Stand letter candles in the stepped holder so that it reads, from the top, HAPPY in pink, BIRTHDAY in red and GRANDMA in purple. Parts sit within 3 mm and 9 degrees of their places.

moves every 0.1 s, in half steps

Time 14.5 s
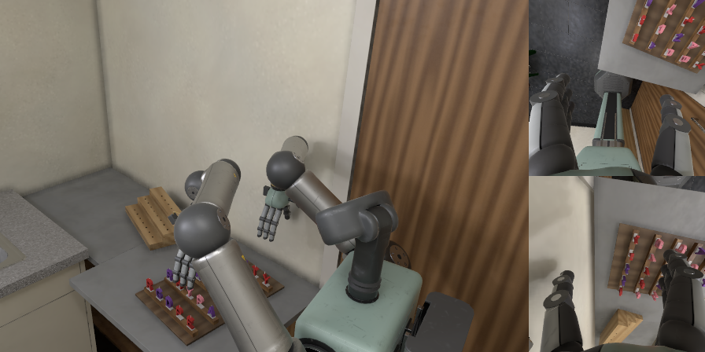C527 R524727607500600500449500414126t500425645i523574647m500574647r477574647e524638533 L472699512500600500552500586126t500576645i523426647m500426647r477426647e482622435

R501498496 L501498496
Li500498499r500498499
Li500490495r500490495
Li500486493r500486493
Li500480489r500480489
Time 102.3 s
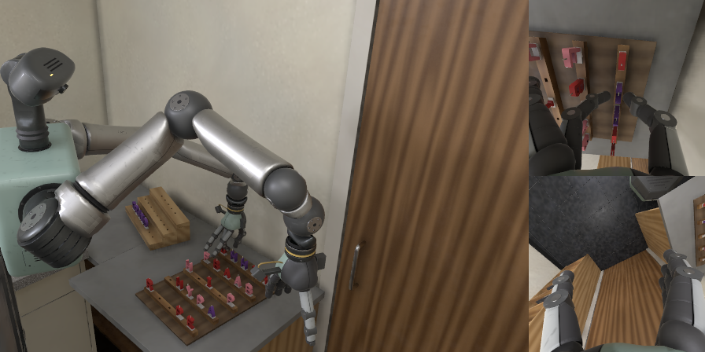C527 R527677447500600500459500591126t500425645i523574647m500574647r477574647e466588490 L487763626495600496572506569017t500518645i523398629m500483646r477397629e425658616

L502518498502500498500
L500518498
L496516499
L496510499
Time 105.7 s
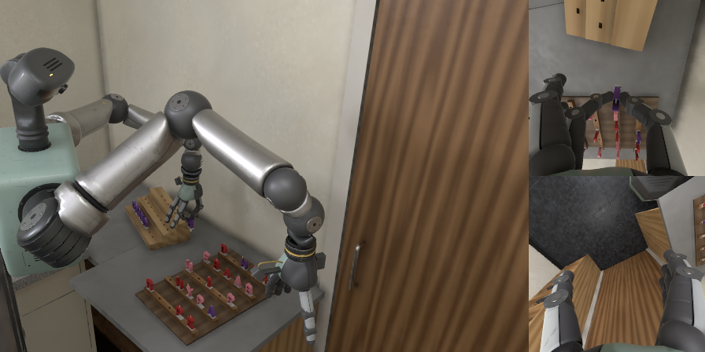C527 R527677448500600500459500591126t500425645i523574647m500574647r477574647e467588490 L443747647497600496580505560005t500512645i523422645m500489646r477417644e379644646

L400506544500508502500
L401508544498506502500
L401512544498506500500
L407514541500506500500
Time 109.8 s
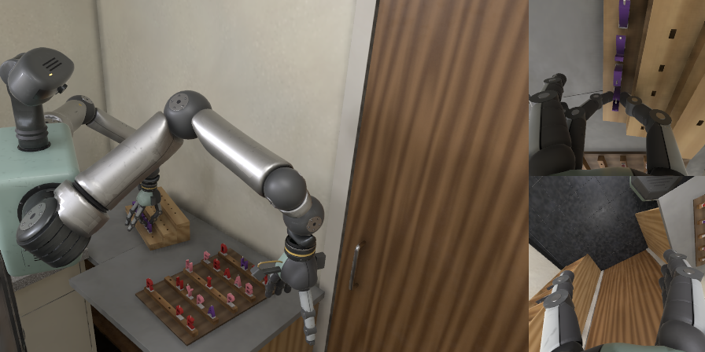C527 R527677448500600500459500591126t500425645i523574647m500574647r477574647e467588490 L403767666495600496585506551005t500512645i523422645m500489646r477416643e353648648

L497500496
hold
hold
Lt500495498m500507497r500497499
Lt500499500m500501500r500499500
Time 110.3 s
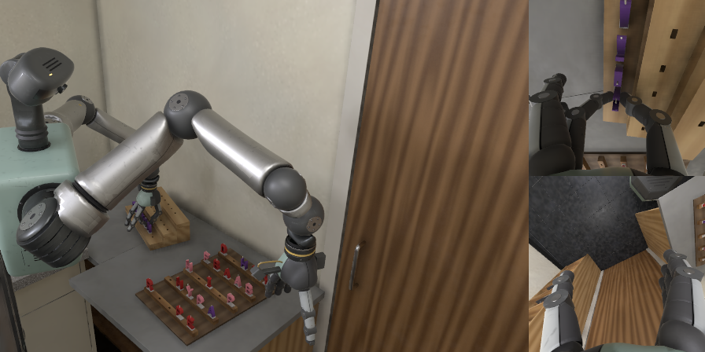C527 R526677448500600500459500591126t500425645i523574647m500574647r477574647e467588490 L402768666495600496586506551005t500512645i523422645m500489646r477416643e353648648

Lt500501500m500499500
Lr500502501
Lt500501500m500500499r500501501
Lt500502500i500498499m500499500
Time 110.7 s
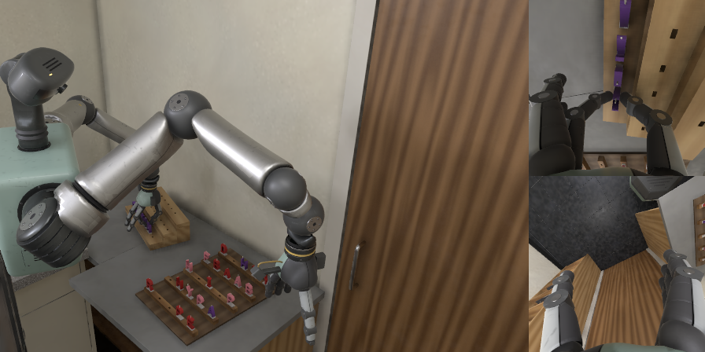C527 R527677448500600500459500591126t500425645i523574647m500574647r477574647e467588490 L402768666495600496586506551008t500513645i523422645m500487646r477416643e353648648

Lt500506500i500496498m500496500r500497499
Lm500496500r500497498
Lt500504500i500491495m500497500r500493495
Li500486492m500499500
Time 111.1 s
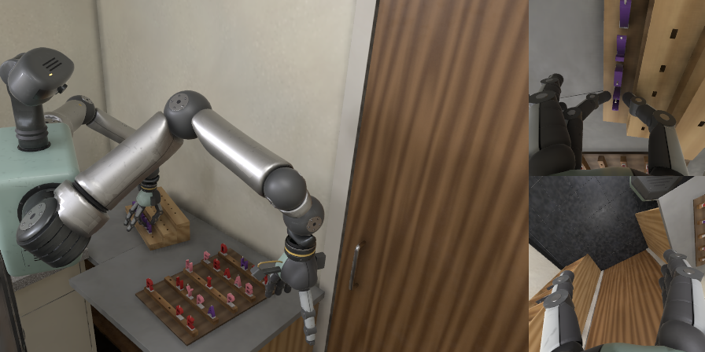C527 R527677448500600500459500591126t500425645i523574647m500574647r477574647e467588490 L402768666495600496586506551017t500518645i523417643m500483646r477415642e353648648

L499490496i500487491r500487491
L501476496i500488492
L508466485i500495496r500490493
L517464469500498500500i500492493r500496497
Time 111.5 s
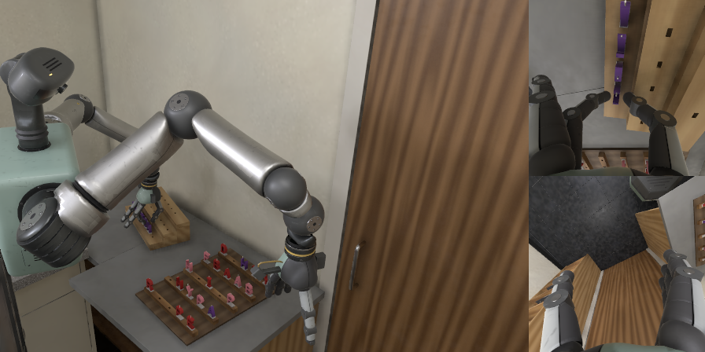C527 R527677448500600500459500591126t500425645i523574647m500574647r477574647e467588490 L403764665495600496586506551017t500518645i523404635m500483646r477404635e351646648

L531468451500496500500i500493494r500496496
L540474433500496500500r500495496
L550480419502496500500
L555486413500496500500
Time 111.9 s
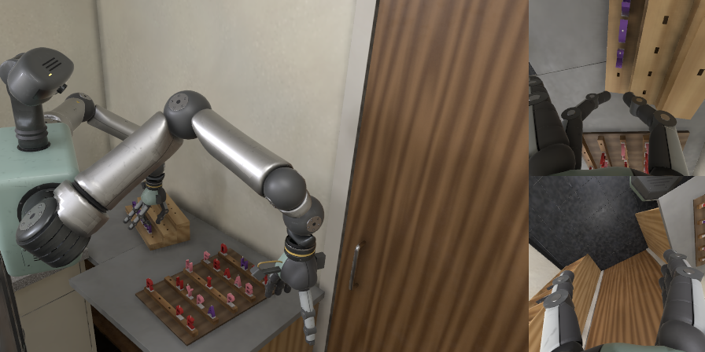C527 R526677448500600500459500591126t500425645i523574647m500574647r477574647e467588490 L412758652496600496584506554017t500518645i523398630m500483646r477401633e354646648

L555490411500496500500r500496496e557502501
L555494411500496500500e569500500
L555496413500494500500r500497497e568508496
L557498410500494500500e572510493
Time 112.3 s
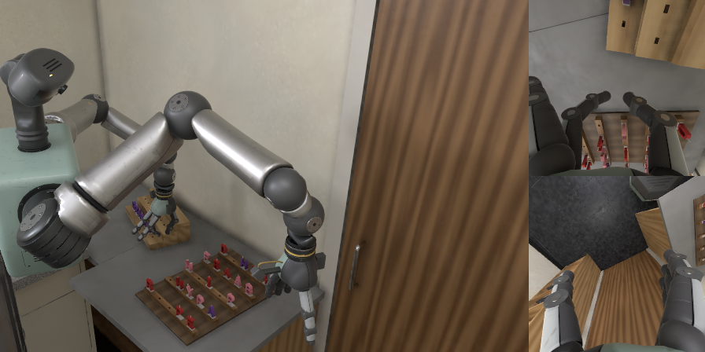C527 R527677448500600500459500591126t500425645i523574647m500574647r477574647e467588490 L425757632495600496582506557017t500518645i523398630m500483646r477401632e366646648

L555500411500496500500
L555498411500496500500
L555498409500496500500r500496496
L557498410500496498500
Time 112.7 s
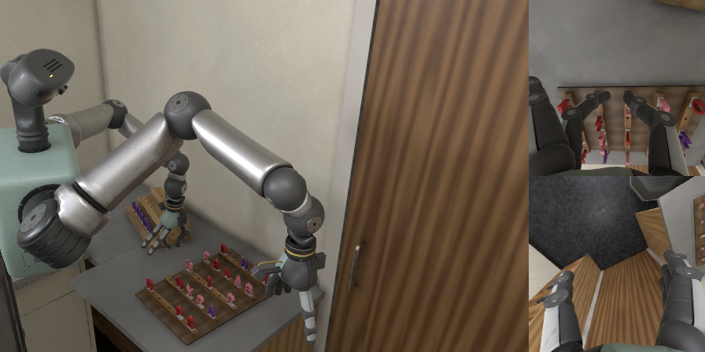C527 R527677448500600500459500591126t500425645i523574647m500574647r477574647e466589490 L437757613495600496580506560017t500518645i523398630m500483646r477400632e383649645

L555500413500496500500
L553500411500494500500
L555498411e586510454
L555498413500496498500e585508448
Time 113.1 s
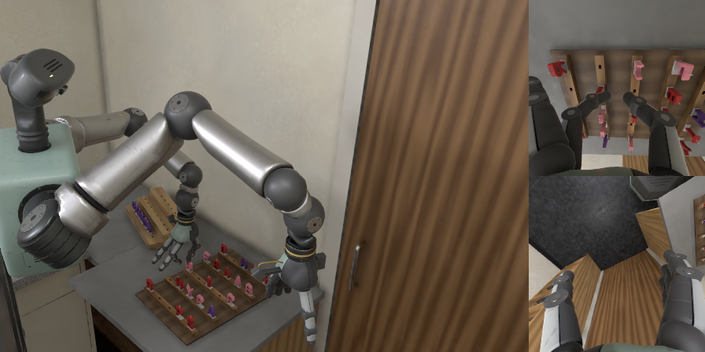C527 R527677447500600500459500591126t500425645i523574647m500574647r477574647e466588490 L449757593495600496578506563017t500518645i523398630m500483646r477400632e402652637

L555500411500494498500
L553500411500494500500
L554500415500496500500
L554500415500496498500
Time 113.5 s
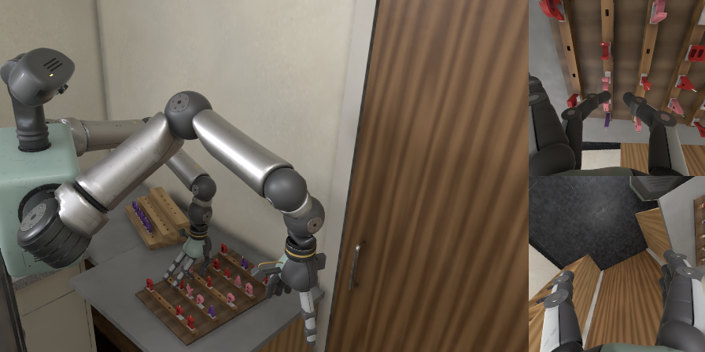C527 R527677447500600500459500591126t500425645i523574647m500574647r477574647e466588490 L462757574495600496575506566017t500518645i523398630m500483646r477400632e418656624

L548502420500496500500
L545502424500496500500
L539504435500496498500
L530506447
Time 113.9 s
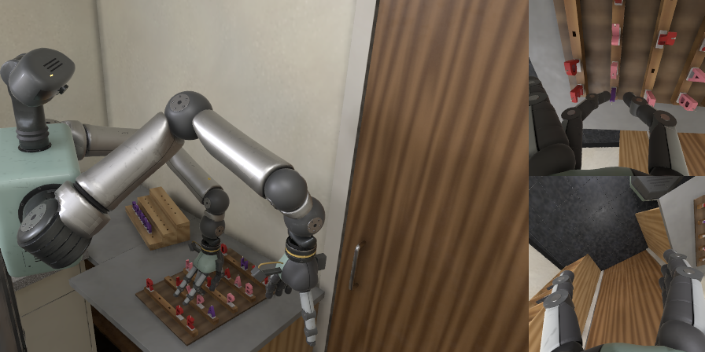C527 R527677447500600500459500591126t500425645i523574647m500574647r477574647e466588490 L472758557495600496573506568017t500518645i523398630m500483646r477400632e429659609

L522508460500498498500
L514510474
L508510487
L501504496500500500500
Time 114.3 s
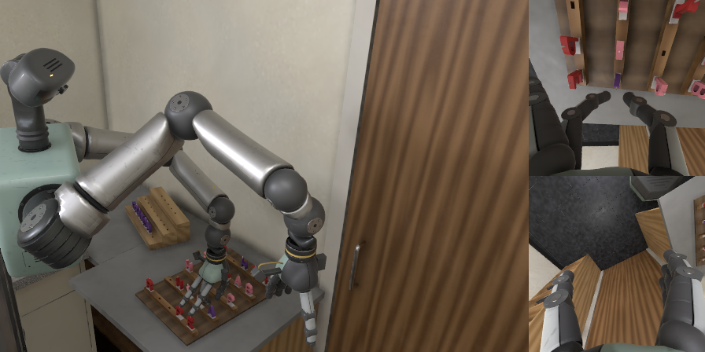C527 R527677447500600500459500591126t500425645i523574647m500574647r477574647e466588490 L477761551496600496572506569017t500518645i523398630m500483646r477400632e433661602

hold
hold
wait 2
L497498505
L495500505
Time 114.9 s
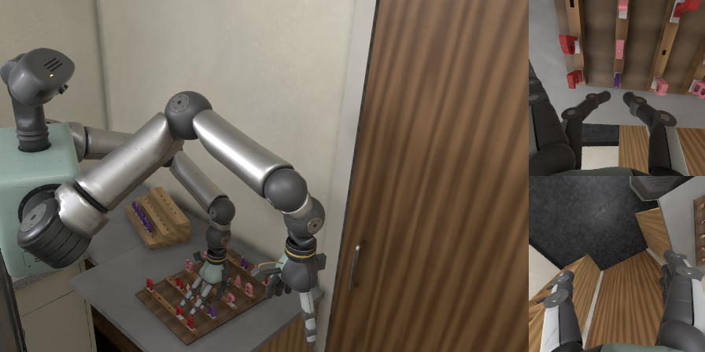C527 R527677447500600500459500591126t500425645i523574647m500574647r477574647e466588490 L477761551496600496572506569017t500518645i523398630m500483646r477400632e433661602

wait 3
L498498500
hold
hold
L494506501
L492514499500498500500
